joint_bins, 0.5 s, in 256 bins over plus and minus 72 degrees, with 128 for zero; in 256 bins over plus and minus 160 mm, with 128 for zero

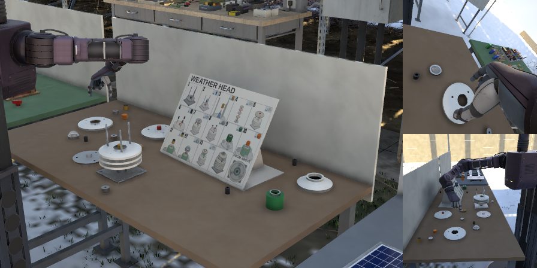R joints 82 34 -97 86 121 -63 -69, 466 -38 150, -4 0 -100, -34 94 1, 44, tips 13 1 104, 13 79 105, 5 36 62, -9 34 56, -18 33 50. Torso joints 760. Base. Camera -1141 -1411 791, 81 46 -36, 49 -87 -1

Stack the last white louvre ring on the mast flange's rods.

111 119 125 106 124 150 128 141 128 128 128 128 128 128 128 128 128 128 128 128 128 128 128 128 128 128 128
